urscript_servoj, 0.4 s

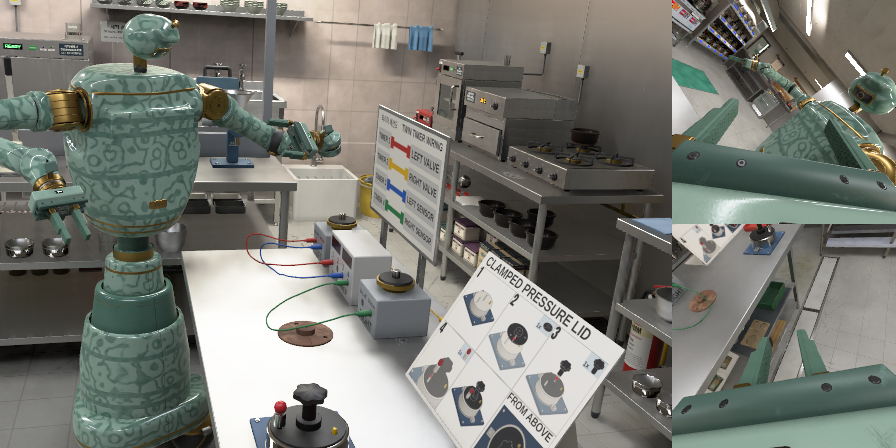R joints 114 86 -123 115 48 -39 -111, 535 -442 192, 83 1 -56, 1 -100 -1, 34. L joints 3 60 9 107 -49 96 -67, 352 279 316, -4 -99 16, -76 13 64, 110. Torso joints 351. Base. Camera 1947 -1104 708, -66 69 -29, 70 71 7
servoj([1.9977, 1.5021, -2.1387, 2.0135, 0.8409, -0.6807, -1.9347]) # right
rq_move(177) # right
servoj([0.0483, 1.0556, 0.1618, 1.8674, -0.8496, 1.6695, -1.1728]) # left
rq_move(0) # left
set_torso([0.351])
set_base([0.000, 0.000, 0.0000])

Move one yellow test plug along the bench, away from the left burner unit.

servoj([1.9969, 1.5020, -2.1390, 2.0131, 0.8388, -0.6790, -1.9338]) # right
servoj([0.2561, 1.0466, -0.2995, 1.7417, -0.3572, 1.5804, -1.2373]) # left
set_base([0.000, 0.000, -0.0004])
